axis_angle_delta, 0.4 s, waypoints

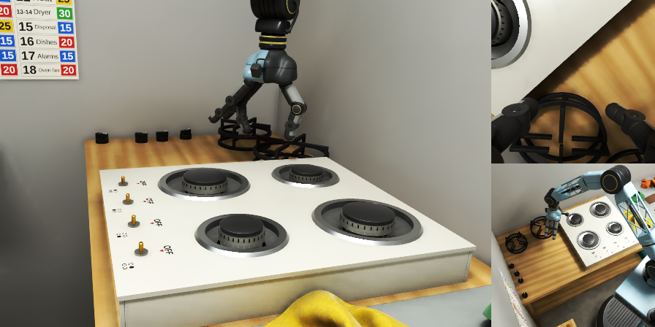R 815 60 123, 0 1 -100, -44 90 1, 83, tips 0 -55 176, 30 123 158, 0 51 178, -30 122 159. Camera 110 -737 365, 60 74 -30, 78 -62 4

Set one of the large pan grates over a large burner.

position: 9.2 9.2 -1.0; rotation: -0.12 -0.02 -0.99 1.2; gripper: 8.3; thumb: 0.0 0.1 0.0; index: 0.0 0.2 -0.2; middle: 0.0 0.1 0.0; ring: 0.0 0.3 -0.3
